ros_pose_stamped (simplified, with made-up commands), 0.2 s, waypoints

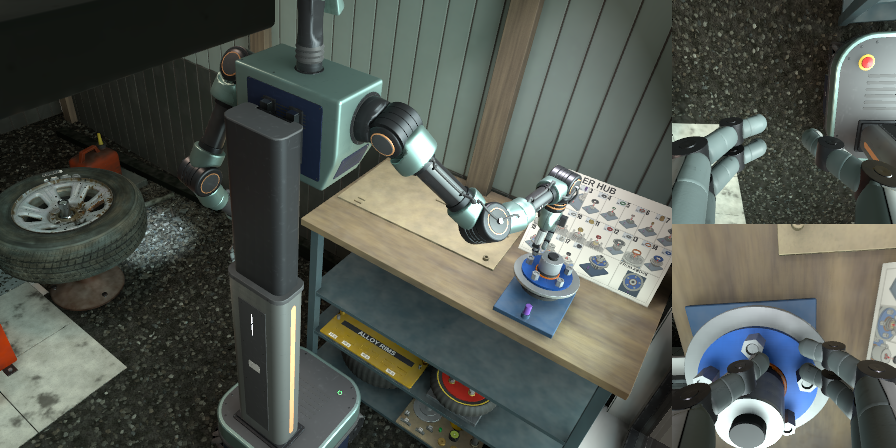R 479 -545 1001, 0 0 -100, 100 2 0, 25, tips 0 -21 146, 12 20 147, -12 21 146. L 105 329 659, -2 12 -99, -8 -99 -12, 30, tips 0 24 145, 12 -23 147, -12 -23 147. Base. Camera -906 -781 2028, 64 45 -62, 61 -79 6
right_pose: {position: {x: 0.4790, y: -0.5455, z: 1.0014}, orientation: {x: 0.699, y: 0.715, z: 0.001, w: 0.001}}
right_gripper: {position: 0.0247}
right_thumb: {thumb_x: 0.0000, thumb_y: -0.0213, thumb_z: 0.1457}
right_index: {index_x: 0.0115, index_y: 0.0205, index_z: 0.1468}
right_middle: {middle_x: -0.0115, middle_y: 0.0206, middle_z: 0.1464}
left_pose: {position: {x: 0.1046, y: 0.3292, z: 0.6595}, orientation: {x: -0.997, y: 0.041, z: 0.011, w: 0.061}}
left_gripper: {position: 0.0295}
left_thumb: {thumb_x: 0.0000, thumb_y: 0.0240, thumb_z: 0.1454}
left_index: {index_x: 0.0115, index_y: -0.0227, index_z: 0.1467}
left_middle: {middle_x: -0.0115, middle_y: -0.0227, middle_z: 0.1467}
base: {forward: 0.0000, left: 0.0000, turn_left: 0.000}

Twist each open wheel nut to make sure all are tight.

right_pose: {position: {x: 0.4654, y: -0.5422, z: 1.0014}, orientation: {x: 0.586, y: 0.810, z: 0.002, w: 0.000}}
right_gripper: {position: 0.0249}
right_thumb: {thumb_x: 0.0000, thumb_y: -0.0212, thumb_z: 0.1458}
right_index: {index_x: 0.0115, index_y: 0.0201, index_z: 0.1468}
right_middle: {middle_x: -0.0115, middle_y: 0.0202, middle_z: 0.1467}
left_pose: {position: {x: 0.1045, y: 0.3292, z: 0.6595}, orientation: {x: -0.997, y: 0.041, z: 0.011, w: 0.061}}
left_gripper: {position: 0.0297}
left_thumb: {thumb_x: 0.0000, thumb_y: 0.0243, thumb_z: 0.1455}
left_index: {index_x: 0.0115, index_y: -0.0230, index_z: 0.1468}
left_middle: {middle_x: -0.0115, middle_y: -0.0230, middle_z: 0.1468}
base: {forward: -0.0001, left: -0.0002, turn_left: 0.000}
